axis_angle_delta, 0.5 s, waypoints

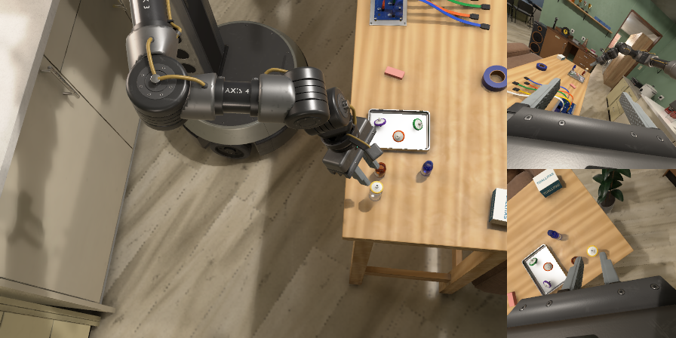R 541 -596 123, 44 -16 -88, -34 -94 0, 30. L 514 83 252, 13 -99 -7, -94 -14 32, 110. Camera 533 -973 1130, -21 32 -92, 97 19 -15

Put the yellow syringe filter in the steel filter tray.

right position: 1.7 -0.7 -3.5; rotation: -0.30 -0.21 -0.93 0.5; gripper: 2.8
left position: 0.0 0.0 0.0
